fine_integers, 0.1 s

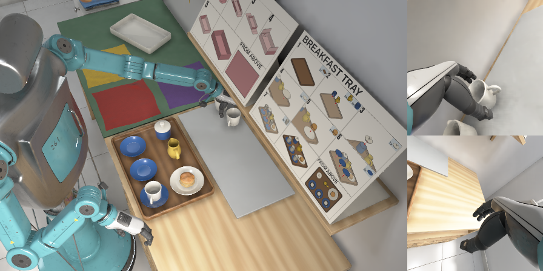R 415 -219 173, 0 0 -100, 100 -6 0, 66, tips 15 6 124, 22 87 126, 4 87 126. L 637 443 61, 14 2 -99, -98 -12 -14, 84, tips 16 3 124, 21 -96 126, 4 -96 125. Base. Camera 746 -767 1392, -12 62 -77, 98 18 -1
41532,-21876,17348,22820,21572,-12,6584,1483,640,12435,2156,8740,12550,391,8707,12562,63666,44315,6057,-22732,20131,-1379,8425,1551,287,12431,2147,-9636,12568,354,-9641,12518,0,0,0

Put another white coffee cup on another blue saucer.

41532,-21876,17347,22820,21573,-14,6633,1467,651,12436,2153,8757,12549,394,8726,12564,63666,44315,5857,-22735,20130,-1375,8413,1558,278,12434,2144,-9656,12564,357,-9660,12518,-2,7,-3
